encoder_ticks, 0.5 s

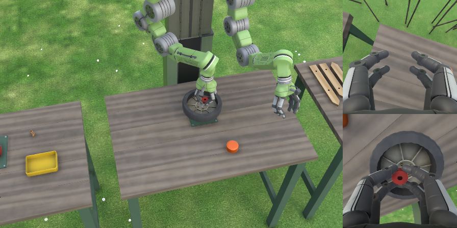R joints -27 -41 96 59 118 150 -92, 390 -42 134, 1 0 -100, -54 -84 -1, 6, tips 19 -10 145, 18 12 146, -18 11 146, -18 -11 146. L joints 10 2 45 86 132 132 -132, 592 287 188, 46 8 -88, 27 -96 5, 45, tips 18 30 146, 18 -30 146, -18 -30 146, -18 30 147. Torso joints 751. Base. Camera 1602 -488 1593, -62 14 -77, 23 97 0
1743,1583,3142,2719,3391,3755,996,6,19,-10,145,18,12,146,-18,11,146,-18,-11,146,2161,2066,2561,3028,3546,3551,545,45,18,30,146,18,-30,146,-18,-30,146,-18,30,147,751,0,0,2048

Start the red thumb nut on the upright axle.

1704,1496,3086,2847,3413,3732,960,0,18,-3,142,19,0,141,-17,-1,141,-17,1,141,2160,2067,2560,3027,3547,3550,546,45,18,31,146,18,-30,146,-18,-30,146,-18,30,146,751,0,0,2048
